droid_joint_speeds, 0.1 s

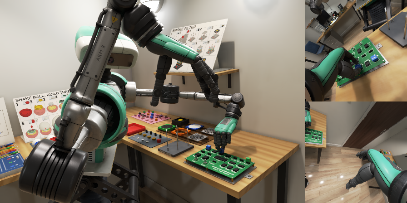R joints -21 80 95 117 98 -115 18, 299 -434 384, 0 -1 -100, 100 0 0, 96, tips 15 -12 123, 21 106 124, 4 106 125, -13 107 122, -28 104 102. L joints 92 8 -86 45 121 -98 -106, 531 8 50, -5 -4 -100, 80 59 -7, 4, tips 15 -33 124, 16 -60 125, 7 -44 66, -10 -41 60, -21 -40 54. Torso joints 196. Base. Camera 216 -901 486, 4 98 -21, 99 -6 -9

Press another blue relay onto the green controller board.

[0.00, 0.00, 0.00, 0.00, 0.00, 0.00, 0.00, 0.00, 0.000, 0.000, 0.000, 0.000, 0.000, 0.000, 0.000, 0.000, 0.000, 0.000, 0.000, 0.000, 0.000, 0.000, 0.000, -0.03, 0.02, 0.00, 0.01, -0.02, 0.02, -0.02, 1.00, 0.000, 0.000, 0.000, 0.000, 0.000, 0.000, 0.000, 0.000, 0.000, 0.000, 0.000, 0.000, 0.000, 0.000, 0.000, 0.000, 0.000, 0.000, 0.00]
